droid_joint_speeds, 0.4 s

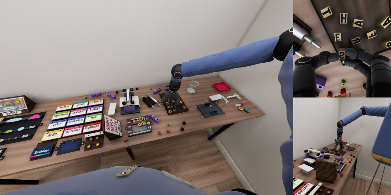R joints 101 25 -124 109 -60 0 -96, 693 -91 53, 1 0 -100, -5 -100 0, 12, tips 0 -18 158, 15 16 160, -15 16 160. Torso joints 809. Base. Camera 136 9 755, 66 12 -75, 18 -98 0

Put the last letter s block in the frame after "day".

[0.13, -0.21, 0.08, 0.23, -0.13, 0.01, 0.21, 1.00, 0.000, 0.000, 0.000, 0.000, 0.000, 0.000, 0.000, 0.000, 0.000, -0.004, 0.000, 0.000, 0.000]
